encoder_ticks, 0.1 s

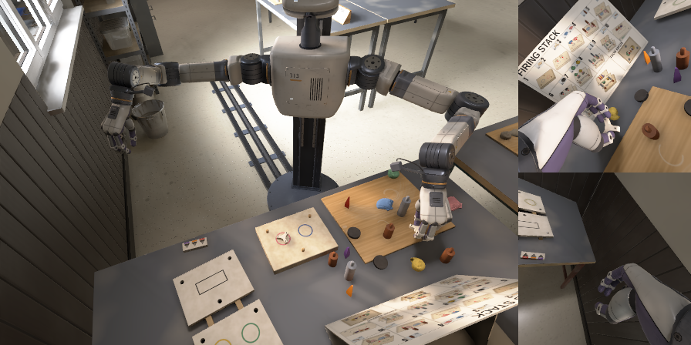R joints 90 79 -63 90 -104 83 -160, 540 -531 278, 0 0 -100, 98 -21 0, 18, tips 15 30 124, 24 63 125, 7 64 125, -10 41 66, -22 39 60. L joints 65 67 -62 101 59 -67 40, 596 379 105, 0 0 -100, -100 -9 0, 23, tips 14 -28 124, 24 -67 125, 6 -66 125, -11 -42 56, -22 -42 51. Torso joints 597. Base. Camera 1166 91 878, -67 -21 -71, -21 97 -8
3073,2947,1334,3068,868,2991,227,18,15,30,124,24,63,125,7,64,125,-10,41,66,-22,39,60,2791,2813,1346,3199,2719,1282,2500,23,14,-28,124,24,-67,125,6,-66,125,-11,-42,56,-22,-42,51,597,0,0,2048

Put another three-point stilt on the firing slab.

3073,2948,1334,3068,868,2990,227,18,15,30,124,24,64,125,7,64,125,-10,41,66,-21,39,60,2808,2732,1331,3243,2635,1179,2650,8,15,-34,122,23,-63,124,6,-63,124,-10,-42,56,-21,-41,51,597,0,0,2048
